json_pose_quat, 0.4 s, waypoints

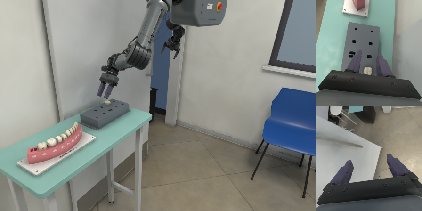R 360 -243 253, 51 -19 -84, -77 -54 -35, 94. L 288 425 123, -8 56 -82, 99 14 0, 42. Base. Camera -683 1121 618, 57 -70 -42, -76 -65 6
{"right": {"position": [0.360, -0.243, 0.253], "rotation": [0.047, -0.830, 0.480, -0.282], "gripper": 0.094}, "left": {"position": [0.288, 0.425, 0.123], "rotation": [0.223, -0.627, -0.721, -0.194], "gripper": 0.042}, "base": [0.000, 0.000, 0.000]}

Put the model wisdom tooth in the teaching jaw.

{"left": {"position": [0.302, 0.386, 0.080], "rotation": [0.229, -0.611, -0.734, -0.189]}}
